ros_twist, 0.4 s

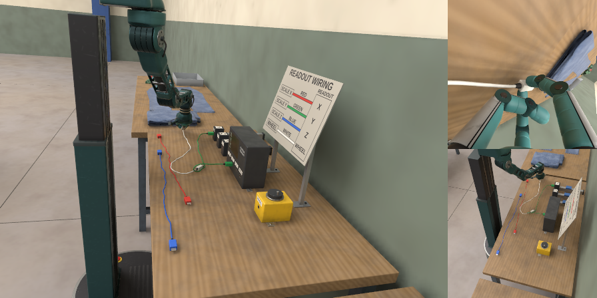R 284 541 36, 2 67 -74, 1 74 67, 24, tips 0 29 106, 14 8 153, -13 8 153. Base. Camera 84 -1224 620, 24 90 -37, 97 -22 9

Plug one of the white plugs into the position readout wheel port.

twist: {linear: {x: 0.000, y: -0.001, z: 0.027}, angular: {x: 0.02, y: -0.01, z: 0.00}}
gripper: {position: 0.009}
thumb: {thumb_x: 0.000, thumb_y: 0.000, thumb_z: 0.000}
index: {index_x: 0.000, index_y: 0.000, index_z: 0.000}
middle: {middle_x: 0.000, middle_y: 0.000, middle_z: 0.000}
cmd_vel: {linear: {x: 0.000, y: 0.000}, angular: {z: 0.000}}
